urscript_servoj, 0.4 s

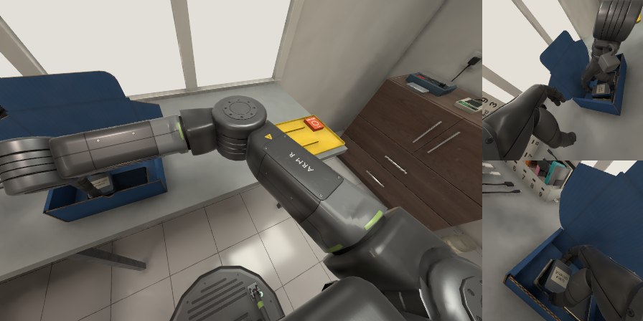R joints 103 -11 -92 79 53 -82 83, 517 196 37, 0 0 -100, 98 18 0, 64, tips 15 7 124, 24 85 125, 6 85 125, -10 43 56, -22 42 51. L joints 94 85 -65 103 117 -59 -30, 504 364 164, 19 -18 -97, -70 67 -26, 65, tips 15 -7 124, 24 -87 125, 7 -87 125, -10 -41 67, -21 -39 60. Torso joints 141. Base. Head -24 40. Camera 185 -31 447, 53 -31 -79, -40 -91 10
servoj([1.7924, -0.1875, -1.5981, 1.3771, 0.9265, -1.4348, 1.4400]) # right
rq_move(86) # right
set_thumb([0.015, 0.007, 0.124]) # right
set_index([0.024, 0.085, 0.125]) # right
set_middle([0.006, 0.085, 0.125]) # right
set_ring([-0.010, 0.043, 0.056]) # right
set_little([-0.022, 0.042, 0.051]) # right
servoj([1.6335, 1.4916, -1.1300, 1.8035, 2.0360, -1.0222, -0.5164]) # left
rq_move(81) # left
set_thumb([0.015, -0.007, 0.124]) # left
set_index([0.024, -0.087, 0.125]) # left
set_middle([0.007, -0.087, 0.125]) # left
set_ring([-0.010, -0.041, 0.067]) # left
set_little([-0.021, -0.039, 0.060]) # left
set_torso([0.141])
set_base([0.000, 0.000, 0.0000])
set_head([-0.4200, 0.6992])

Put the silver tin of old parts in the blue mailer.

servoj([1.7917, -0.1887, -1.5985, 1.3768, 0.9260, -1.4350, 1.4407]) # right
rq_move(78) # right
set_thumb([0.015, 0.004, 0.124]) # right
set_index([0.024, 0.086, 0.125]) # right
set_middle([0.006, 0.086, 0.125]) # right
set_ring([-0.010, 0.043, 0.055]) # right
set_little([-0.021, 0.042, 0.051]) # right
set_thumb([0.015, -0.006, 0.124]) # left
set_index([0.023, -0.087, 0.125]) # left
set_middle([0.006, -0.087, 0.125]) # left
set_ring([-0.010, -0.041, 0.066]) # left
set_little([-0.020, -0.039, 0.059]) # left
set_base([0.000, 0.000, -0.0001])
